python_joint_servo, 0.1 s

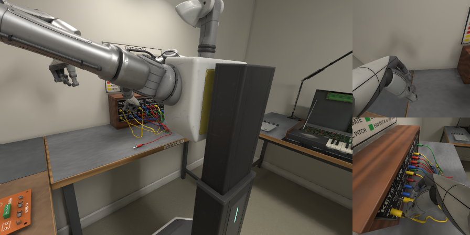R joints 103 16 -100 78 -98 86 10, 624 61 134, 51 22 -83, -6 -96 -29, 0, tips 18 40 122, 20 63 123, 7 49 67, -11 47 60. L joints 105 108 -90 123 -97 65 -107, 503 377 333, 12 -23 -97, -89 -46 0, 5, tips 17 -36 122, 19 -66 124, 7 -47 80, -11 -44 71. Torso joints 749. Base. Camera -346 495 451, 70 -64 -32, -65 -75 6
right.servo_j([1.805, 0.285, -1.750, 1.368, -1.707, 1.499, 0.181])
right.gripper.move(0.000)
right.move_thumb(0.018, 0.040, 0.122)
right.move_index(0.020, 0.063, 0.123)
right.move_middle(0.007, 0.049, 0.067)
right.move_ring(-0.011, 0.047, 0.060)
left.servo_j([1.824, 1.886, -1.568, 2.147, -1.691, 1.134, -1.860])
left.gripper.move(0.005)
left.move_thumb(0.017, -0.036, 0.122)
left.move_index(0.019, -0.066, 0.124)
left.move_middle(0.007, -0.047, 0.080)
left.move_ring(-0.011, -0.044, 0.071)
torso.move(0.749)
base.move(0.000, 0.000, 0.000)

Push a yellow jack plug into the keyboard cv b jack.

right.servo_j([1.802, 0.284, -1.750, 1.353, -1.707, 1.497, 0.169])
right.gripper.move(0.001)
right.move_thumb(0.020, 0.056, 0.115)
right.move_index(0.022, 0.048, 0.116)
right.move_middle(0.007, 0.049, 0.066)
left.move_index(0.019, -0.066, 0.123)
left.move_middle(0.007, -0.048, 0.080)
